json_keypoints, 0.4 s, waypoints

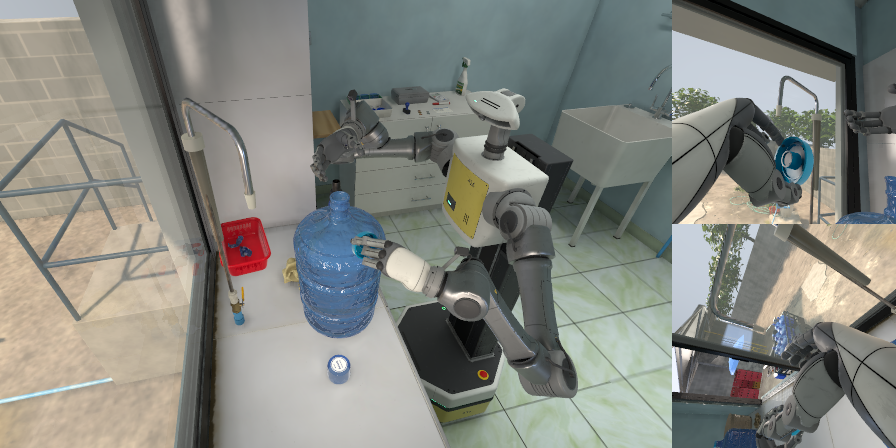R 585 139 641, 3 100 5, 92 0 -38, 87, tips 10 -1 134, 25 102 135, 6 103 135, -11 104 131. L 574 328 519, 49 -81 -33, -68 -11 -73, 36, tips 13 -14 134, 17 -83 135, 7 -48 68, -11 -46 61. Camera 771 888 1044, -18 -77 -61, -97 23 0
{"right": {"points": [582.2, 19.7, 634.1, 535.8, 139.6, 661.1, 634.8, 139.3, 620.1], "thumb": [10.2, -0.8, 133.9], "index": [24.7, 102.5, 135.5], "middle": [6.4, 102.7, 135.3], "ring": [-11.3, 103.6, 131.3]}, "left": {"points": [515.0, 424.7, 559.3, 554.6, 324.7, 499.1, 592.4, 330.8, 539.8], "thumb": [12.5, -13.5, 133.9], "index": [16.5, -83.0, 135.2], "middle": [6.7, -48.4, 67.7], "ring": [-10.9, -46.2, 60.5]}}

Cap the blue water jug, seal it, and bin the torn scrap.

{"right": {"points": [612.0, 91.8, 588.0, 547.6, 197.3, 632.7, 644.8, 219.1, 592.2], "thumb": [10.5, -1.1, 133.9], "index": [24.7, 102.6, 135.5], "middle": [6.4, 102.8, 135.3], "ring": [-11.4, 104.3, 131.3]}, "left": {"points": [514.2, 410.9, 605.7, 560.3, 301.6, 578.6, 585.7, 312.4, 608.8], "thumb": [13.4, -33.8, 130.9], "index": [18.4, -63.0, 131.2], "middle": [6.7, -47.7, 68.2], "ring": [-10.9, -45.4, 61.0]}}
